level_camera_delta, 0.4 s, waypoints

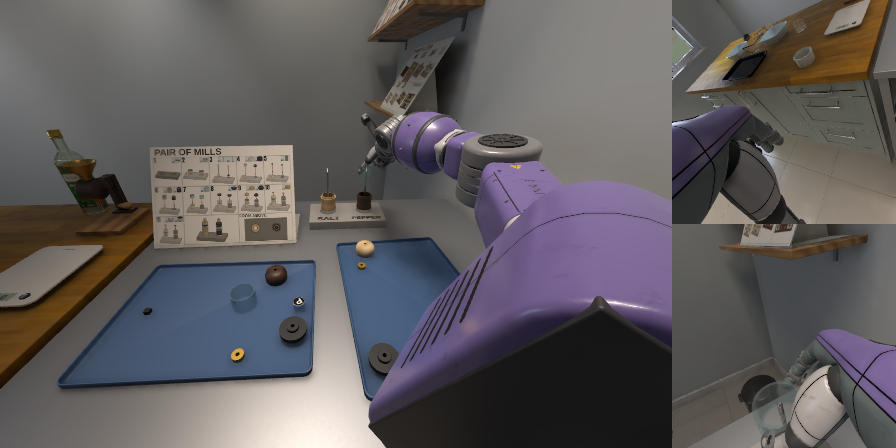R 104 255 789, -48 76 43, 66 0 75, 32, tips 14 14 124, 15 77 125, 7 45 63, -10 43 55. L -500 206 -329, 0 100 0, 78 0 -62, 96, tips 15 12 123, 21 -106 124, 4 -106 125, -13 -107 122. Base. Head -52 31. Camera 1343, 0 51 86, 100 0 0

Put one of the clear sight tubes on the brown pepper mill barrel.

R501541500500500500484t501516498i502485497m500499501r500500500 L500500500 B500500500 E500500
